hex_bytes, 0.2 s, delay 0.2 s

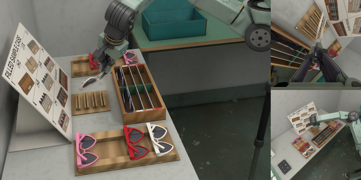R -118 541 1037, -26 88 39, -75 -44 50, 4. Base. Camera 693, -2 52 85, 100 3 0

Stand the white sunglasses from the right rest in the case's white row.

70280D8278AC8A5685FF0800800800
